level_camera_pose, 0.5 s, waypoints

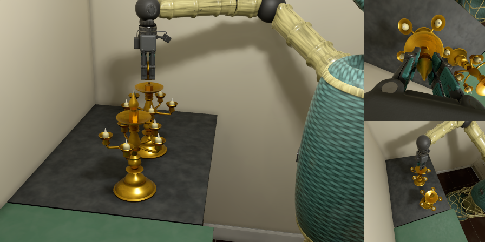R -109 449 1392, 0 100 -1, 10 -1 -100, 28. Camera 772, 1 42 91, 100 -3 0
R473612598500600499510499400028

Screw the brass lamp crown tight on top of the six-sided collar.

R473612599501600500512499401019
